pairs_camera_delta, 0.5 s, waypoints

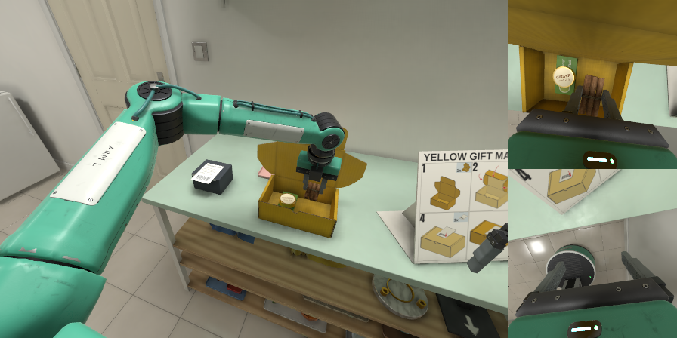R 469 190 371, 0 82 57, 94 20 -29, 110. L 185 57 646, 7 71 71, 92 22 -31, 38. Base. Head 21 34. Camera 533, 0 -82 -57

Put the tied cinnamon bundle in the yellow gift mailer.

R: position x=-1 y=+0 z=+0 rotation rx=+0.0 ry=+0.0 rz=-0.1 | L: position x=+4 y=+2 z=+1 rotation rx=+0.2 ry=-1.3 rz=-1.5 grip=-13 | base forward=+0 left=+0 turn_left=+0.0
